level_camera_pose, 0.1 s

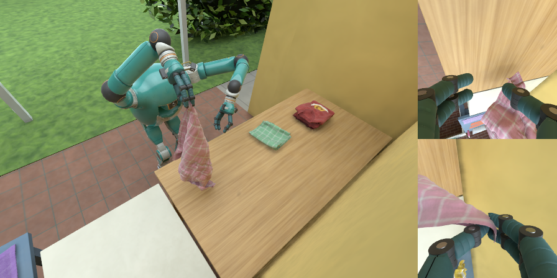R -60 415 505, 42 52 -75, 33 -85 -41, 0, tips 0 -6 146, 12 5 148, -12 7 148. L 87 793 748, -26 76 -59, 63 -33 -71, 37, tips 0 28 146, 12 -26 147, -12 -26 147. Base. Camera 1763, 2 76 65, 100 -2 0
R485604376542552425533415459000t500500500i500500500m500500500 L522698437474576441563467429037t500500500i500500500m500500500 B500500500

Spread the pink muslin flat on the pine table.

R485599377541550424532414461000t500523487i500482491m500481491 L522698437473576441563468429037
